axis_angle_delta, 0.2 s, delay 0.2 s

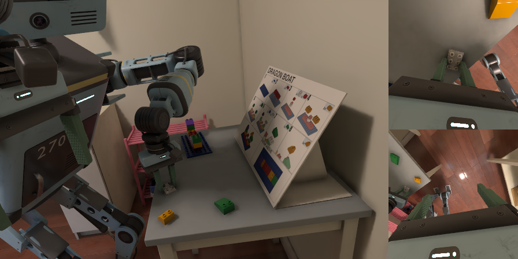R 443 -303 282, 0 0 -100, 0 -100 0, 110. L 390 42 14, -1 0 -100, -70 -72 0, 31. Base. Camera 709 -466 423, -35 86 -39, 94 31 -15

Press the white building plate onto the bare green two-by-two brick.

left position: 0.1 1.0 1.5; rotation: 0.02 0.01 -1.00 0.8; gripper: 1.7
base: 0.0 0.0 0.0
